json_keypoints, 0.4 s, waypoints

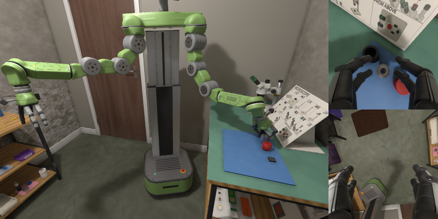R 432 -697 996, 15 2 -99, -58 -81 -11, 126, tips 18 -74 147, 18 74 147, -18 74 147, -18 -74 147. L 465 534 833, -14 56 -82, 97 23 0, 51, tips 19 34 147, 18 -33 147, -18 -33 147, -18 33 147. Base. Camera 1150 -123 1348, -90 9 -42, 11 99 -3
{"right": {"points": [414.2, -700.1, 1114.7, 474.0, -638.1, 1003.8, 389.5, -756.3, 988.4], "thumb": [18.4, -73.9, 146.7], "index": [18.4, 73.7, 146.7], "middle": [-18.4, 73.7, 146.7], "ring": [-18.4, -73.7, 146.7]}, "left": {"points": [482.0, 467.3, 931.6, 499.9, 542.3, 833.1, 431.0, 525.8, 833.4], "thumb": [18.7, 33.5, 146.7], "index": [18.4, -33.3, 146.9], "middle": [-18.4, -33.0, 146.5], "ring": [-18.4, 33.3, 146.6]}, "base": [0.0, 0.0, 0.000]}

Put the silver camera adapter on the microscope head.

{"right": {"points": [413.9, -700.1, 1114.7, 473.8, -638.1, 1003.8, 389.3, -756.3, 988.3], "ring": [-18.4, -73.6, 146.7]}, "left": {"points": [480.7, 471.0, 919.1, 499.1, 546.1, 820.7, 430.3, 529.7, 820.8], "thumb": [18.7, 33.6, 146.6], "index": [18.4, -33.4, 146.8], "middle": [-18.4, -32.7, 146.5]}, "base": [0.1, 0.1, 0.000]}
